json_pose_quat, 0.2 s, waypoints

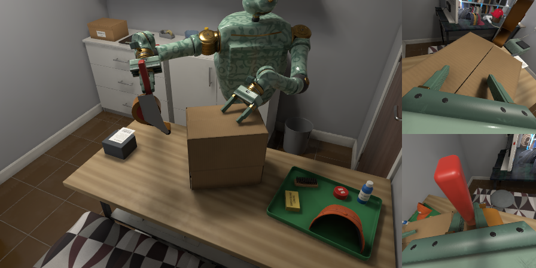R 587 -518 434, 85 6 -52, 0 -99 -11, 22. L 579 -207 292, 40 -75 -53, -88 -47 -1, 88. Base. Camera 1536 -408 919, -80 6 -60, 10 99 -2
{"right": {"position": [0.587, -0.518, 0.434], "rotation": [0.047, -0.871, 0.026, -0.489], "gripper": 0.022}, "left": {"position": [0.579, -0.207, 0.292], "rotation": [0.247, 0.748, -0.452, 0.418], "gripper": 0.088}, "base": [0.000, 0.000, 0.000]}

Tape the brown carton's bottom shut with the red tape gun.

{"right": {"position": [0.586, -0.511, 0.431], "rotation": [0.046, -0.870, 0.026, -0.489], "gripper": 0.000}, "left": {"position": [0.579, -0.208, 0.290]}}
